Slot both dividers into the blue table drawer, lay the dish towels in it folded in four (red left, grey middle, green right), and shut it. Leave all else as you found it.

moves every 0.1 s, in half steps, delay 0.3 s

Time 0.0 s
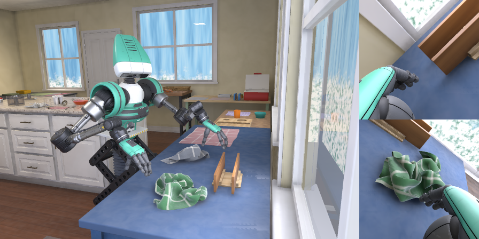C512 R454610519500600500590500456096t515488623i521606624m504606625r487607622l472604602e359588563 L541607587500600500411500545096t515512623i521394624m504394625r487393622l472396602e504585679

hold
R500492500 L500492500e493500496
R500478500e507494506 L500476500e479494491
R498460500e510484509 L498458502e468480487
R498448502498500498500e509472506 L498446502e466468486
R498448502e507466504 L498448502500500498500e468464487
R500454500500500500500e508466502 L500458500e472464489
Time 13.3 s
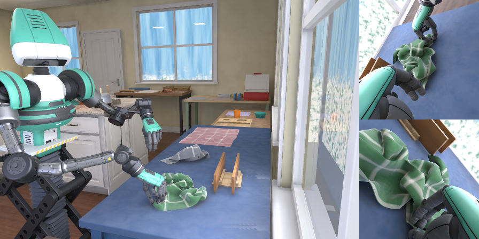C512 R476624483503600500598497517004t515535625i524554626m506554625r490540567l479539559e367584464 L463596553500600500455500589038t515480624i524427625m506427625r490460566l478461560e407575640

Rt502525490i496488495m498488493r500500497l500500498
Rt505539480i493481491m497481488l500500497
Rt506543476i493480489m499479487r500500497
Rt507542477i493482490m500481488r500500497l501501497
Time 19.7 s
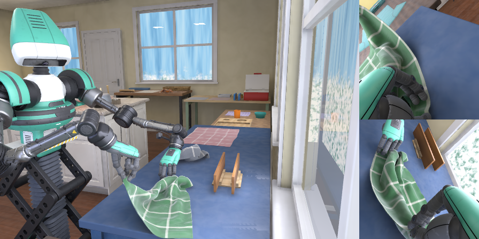C512 R458587449500600500580500560000t514539624i523545624m506550625r490543556l478542551e362568442 L483625528499600498544502590018t516470625i524438626m507436624r490460566l478461560e429566593

Lt500495500i500506500m500504501
Lt500495500i500506500m500504501
Lt500495500i500506499m500504501
Lt500494500i499507499m500504501
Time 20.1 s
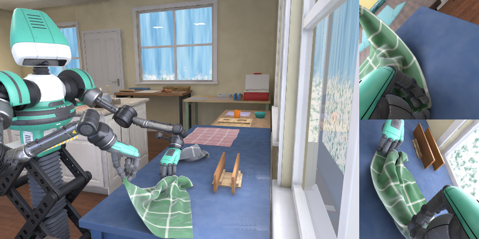C512 R457587449500600500580500560000t514539624i523545624m506550625r490543556l478542551e362568442 L483625528499600498544502590007t515465625i524445626m507441625r490460566l478461560e429566593

Lt500493499m500499500
Lt500493499i499503499m500501500
Lt502480492i497509496m499508496r500499498l501500498
Lt505466484i495515493m498515493r500500497
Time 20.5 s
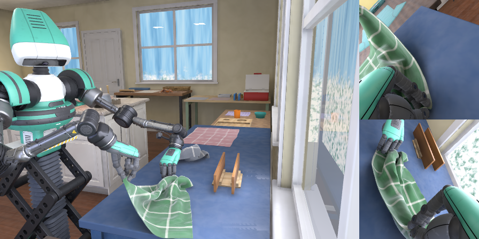C512 R457587449500600500580500560000t514539624i523545624m506550625r490543556l478542551e362568442 L483625528499600498544502590000t515462626i524450626m507445625r490460566l478461560e429566593

Lt507457475i493519490m498519489l501500497
L500504502500500500500r500500497l501500497
Li494519490m502515491r500500497
Lt507460477i493519490r500500497l501500498
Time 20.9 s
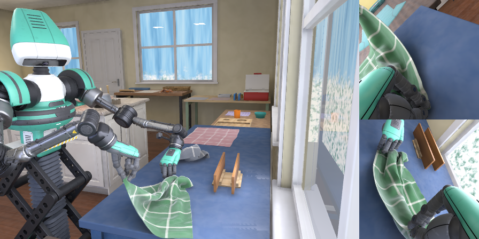C512 R458587449500600500580500560000t514539624i523545624m506550625r490543556l478542551e362568442 L483625528499600498544502590000t513460625i523452625m503448624r490460564l479461558e429566593

Lm499516491r500500497l500500498
Ll500500498
Lr500500497l500500498
Lr500499497l500499498
hold
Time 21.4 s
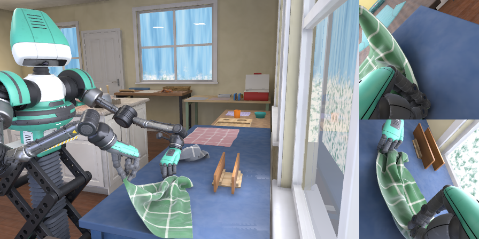C512 R458587449500600500580500560000t514539624i523545624m506550625r490543556l478542551e362568442 L483625528500600498544502590000t514459624i524452625m505449624r491460560l479461554e429566593

R497492505 L498486502l500499499
R494482509 L498466502r499499499l500499499
R491474512 L500448502
R489472514 L499440504r499499499l500499499
R486468517500496502500 L495430513500494500500r500498499
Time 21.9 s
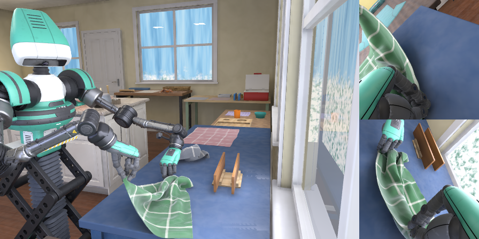C512 R457586450500600500580500560000t514539624i523545624m506550625r490543556l478542551e362567441 L483623528499600498544502590000t514459625i524452625m506449624r491459557l479460552e429566594

R485462519500494502500 L490422524502486500500
R483456523500494500500 L486414534502480500500
R482452525500494500500 L485408540500476500500
R482452525500492500500 L484406544500476500500
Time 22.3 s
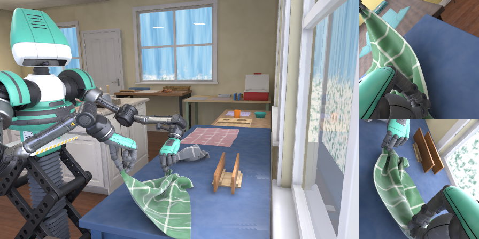C512 R455580452500600500580500561000t514539624i523545624m506550625r490543556l478542551e362567441 L483612529500600498543502590000t514459625i524452625m506449624r490458556l478459551e429566598

R482452525500492500500 L484406544502476500500
R483452523500492500500 L482406541502476500500
R483452523502492500500 L482408541502476502500e502478546
R482454525502492502500 L484408542502476502500
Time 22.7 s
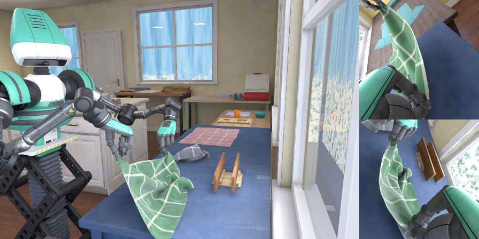C512 R451569458500600500576500565000t514540624i523545624m506550625r490543556l478542551e363564440 L479590538501600499526501597000t514459624i524452625m506449624r490457556l478459551e428566614

R482452525500492502500 L484406542502476500500
R480454524500492500500 L482406541500476500500
R476456523500492500500e502482492 L480408543500476500500
R468460523500494500500e490476481 L473418539502480500500
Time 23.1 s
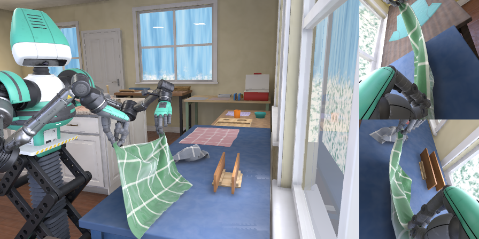C512 R448561462500600500573500568000t514540624i523545624m506550625r490543556l478542551e365562439 L476573546500600500510500600000t514459624i524452625m506449624r490457556l478459551e428562621

R462462524500496500500e481472475 L461432534502484500500
R453468524e471474473 L452452530502490502500e491478539
R448472523500498500500e468482478 L447464527500496502500t506460477e487476548
R441478524e467490482 L441476524
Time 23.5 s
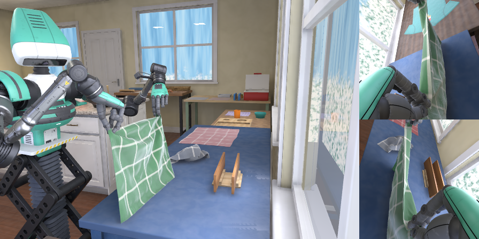C512 R442551468500600500569500572000t514540624i523545624m506550625r490543556l478542551e365557437 L471554555501600500493500600000t514459624i524452625m506449624r490457556l478459551e429557627

R439482523e468498487 L439484523
R445484518e465492484 L445486518
R454488514e461482481 L454488514e485490529
R472492508e473482486 L472492508e490486524
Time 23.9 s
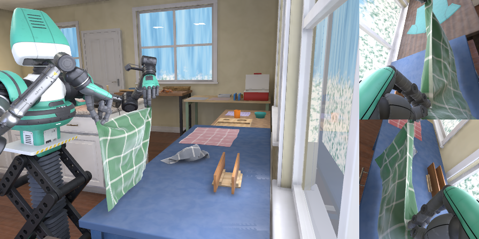C512 R431545473500600499568500573000t514540624i523545624m506550625r490543556l478542551e359554432 L460546561500600500488500599000t514459624i524451625m506449624r490457556l478459551e426553636

R489496504 L491496504
hold
hold
hold
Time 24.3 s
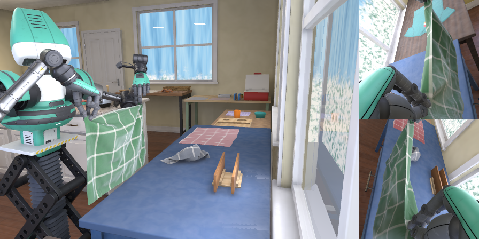C512 R421543476500600499569500573000t514540624i523545624m506550625r490543556l478542551e352551429 L450543564500600500488500599000t514459624i524451625m506449624r490457556l478459551e422551642

hold
L498498502
hold
L500498500
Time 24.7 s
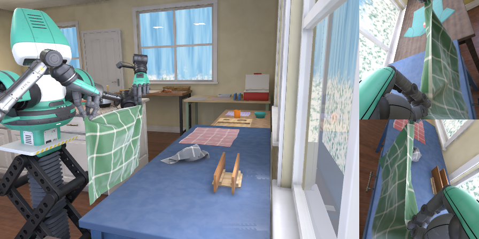C512 R422543476500600500568500573000t514540624i523545624m506550625r490543556l478542551e352551429 L451543564500600500489500599000t514459624i524451625m506449624r490457556l478459551e422551642

hold
hold
hold
hold
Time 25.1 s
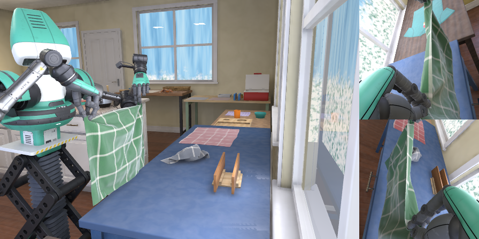C512 R421543476500600500568500573000t514540624i523545624m506550625r490543556l478542551e352551429 L450543564500600500489500599000t514459624i524451625m506449624r490457556l478459551e422551642

hold
hold
hold
hold
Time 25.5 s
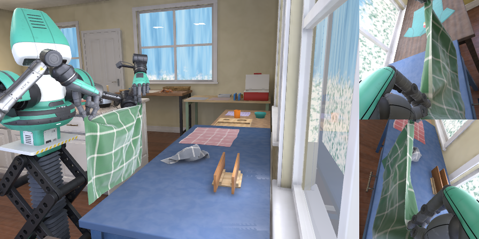C512 R421543476500600500568500573000t514540624i523545624m506550625r490543556l478542551e352551429 L450543564500600500489500599000t514459624i524451625m506449624r490457556l478459551e423551642

hold
hold
hold
hold
